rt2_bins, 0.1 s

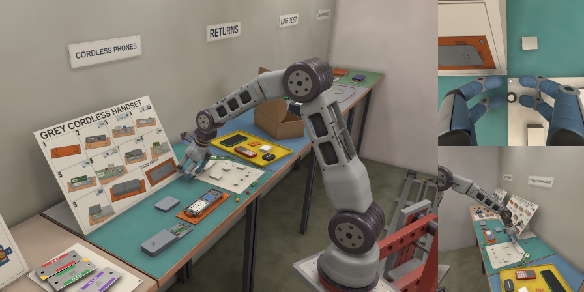R 565 -565 815, 17 -33 -93, -89 -46 0, 25, tips 18 -21 131, 18 21 131, -18 21 131, -18 -21 131. Base. Camera 1078 524 1467, -46 -79 -41, -87 50 2

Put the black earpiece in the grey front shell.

0 128 128 128 128 128 128 205 128 128 128 128 128 128 128 128 128 128 128 128 128 128 128
